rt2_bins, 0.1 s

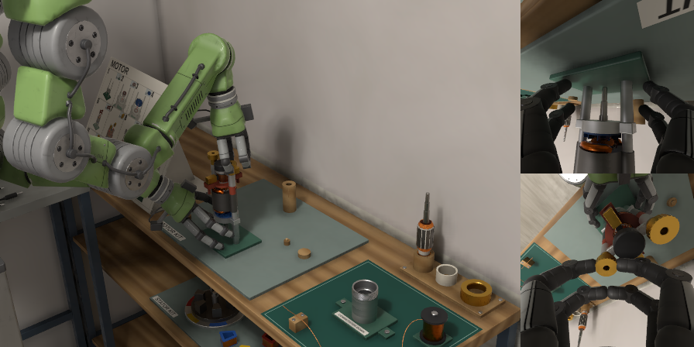R 455 -103 203, 13 -9 -99, 59 81 0, 18, tips 18 -17 131, 18 16 130, -18 7 127, -18 -7 127. L 430 -50 41, 66 -37 -66, 48 88 -2, 92, tips 19 54 147, 18 -54 147, -18 -54 147, -18 54 147. Base. Camera -329 -1300 927, 51 73 -46, 80 -59 -5

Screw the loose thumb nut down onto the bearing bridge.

0 125 126 128 128 128 88 249 128 128 128 128 129 128 128 129 128 128 127 128 128 128 128 128 128 128 59 128 128 128 128 129 128 128 128 128 128 128 128 128 128 128
